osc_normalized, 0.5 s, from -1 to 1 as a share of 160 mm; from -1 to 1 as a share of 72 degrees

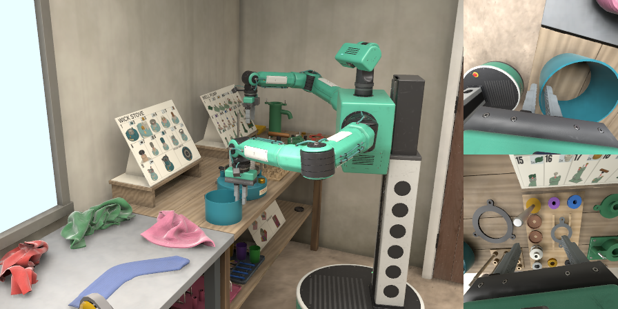R 566 -372 998, 0 0 -100, -14 -99 0, 79. L 503 366 861, 0 0 -100, 98 -21 0, 16. Base. Camera 256 2037 1570, 16 -94 -30, -99 -17 0

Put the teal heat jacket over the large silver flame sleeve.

[0.000, 0.000, 0.000, 0.000, 0.000, 0.000, -0.43, -0.002, -0.010, 0.050, 0.000, 0.000, 0.000, 1.00, 0.000, 0.000, 0.000]
